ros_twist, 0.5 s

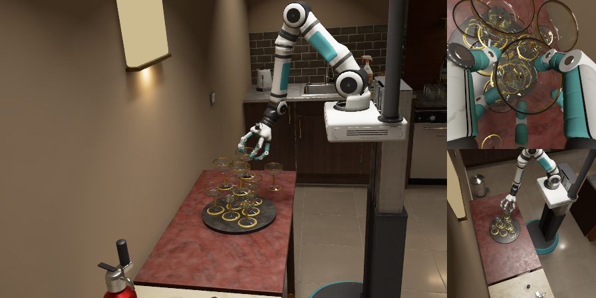R 502 1 278, 51 40 -76, 41 -89 -19, 82, tips 0 -53 147, 37 -12 145, 31 44 147, -23 32 145, -37 -12 145. Camera 247 1717 954, 20 -92 -35, -98 -18 -8

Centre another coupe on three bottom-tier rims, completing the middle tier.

twist: {linear: {x: 0.013, y: 0.010, z: -0.020}, angular: {x: 0.00, y: 0.00, z: 0.00}}
gripper: {position: 0.061}
thumb: {thumb_x: 0.000, thumb_y: 0.017, thumb_z: -0.004}
index: {index_x: -0.023, index_y: 0.007, index_z: -0.007}
middle: {middle_x: -0.016, middle_y: -0.020, middle_z: -0.007}
ring: {ring_x: 0.014, ring_y: -0.018, ring_z: -0.006}
little: {little_x: 0.023, little_y: 0.006, little_z: -0.006}
